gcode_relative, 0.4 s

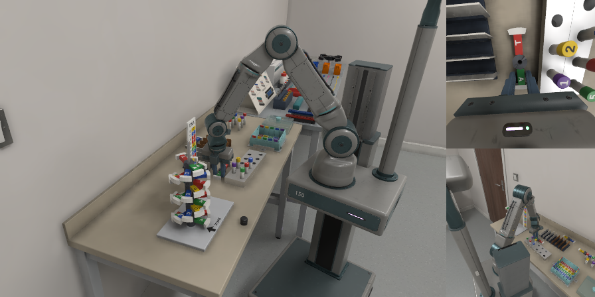R 242 -381 816, -17 -5 -98, -28 96 0, 22. Base. Camera 1112 292 1491, -71 -54 -46, -61 79 2

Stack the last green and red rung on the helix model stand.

G91 G1 X0.0 Y-0.1 Z3.0 A0.0 B0.0 C0.0 S0.0
